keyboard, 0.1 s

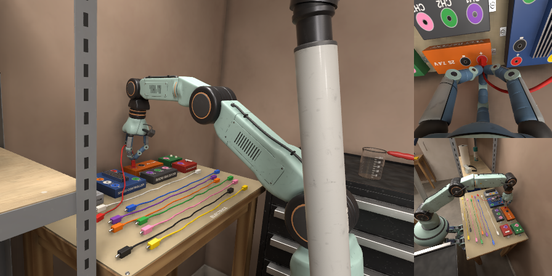R -256 281 1005, -9 99 7, -94 -6 -34, 2, tips 0 -9 146, 9 5 145, -7 4 145. Base. Camera 356, 1 19 98, 100 -8 0

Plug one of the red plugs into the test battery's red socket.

> d1 f1 x2
